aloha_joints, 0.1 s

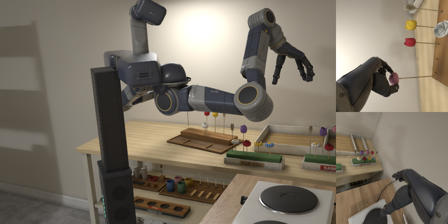R joints 55 96 -41 94 72 -109 34, 486 -292 495, 1 1 -100, 100 -8 1, 96, tips 15 -12 123, 21 106 124, 4 106 125, -13 107 122, -28 104 102. L joints 100 62 -81 83 32 -33 -22, 450 690 230, 17 74 -65, -98 7 -19, 21, tips 15 -23 124, 15 -72 125, 7 -44 63, -10 -42 57, -22 -41 51. Torso joints 706. Base. Camera -287 -1393 743, 27 93 -25, 95 -30 -7
[1.753, 1.080, -1.419, 1.453, 0.556, -0.568, -0.379, 0.21, 0.015, -0.023, 0.124, 0.015, -0.072, 0.125, 0.007, -0.044, 0.063, -0.010, -0.042, 0.057, -0.022, -0.041, 0.051, 0.958, 1.670, -0.716, 1.634, 1.265, -1.910, 0.600, 1.00, 0.015, -0.012, 0.123, 0.021, 0.106, 0.124, 0.004, 0.106, 0.125, -0.013, 0.107, 0.122, -0.028, 0.104, 0.102, 0.706, 0.000, 0.000, 0.000]

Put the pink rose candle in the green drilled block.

[1.813, 1.060, -1.434, 1.525, 0.549, -0.591, -0.384, 0.06, 0.016, -0.034, 0.122, 0.016, -0.060, 0.123, 0.006, -0.044, 0.063, -0.010, -0.042, 0.057, -0.021, -0.041, 0.051, 0.957, 1.670, -0.717, 1.633, 1.264, -1.909, 0.600, 1.00, 0.015, -0.012, 0.123, 0.021, 0.106, 0.124, 0.004, 0.106, 0.125, -0.013, 0.107, 0.122, -0.028, 0.104, 0.102, 0.706, 0.000, 0.000, 0.000]
